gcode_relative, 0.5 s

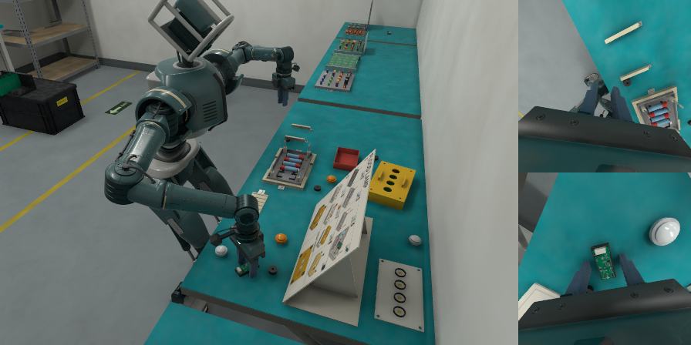R 401 -440 13, 1 0 -100, -79 61 -1, 52. L 272 378 150, 1 -1 -100, 79 -62 1, 24. Base. Camera 644 -1100 826, -25 78 -57, 95 32 2

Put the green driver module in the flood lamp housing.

T1 G91 G1 X0.0 Y0.0 Z0.0 A0.0 B0.0 C0.0 S0.0
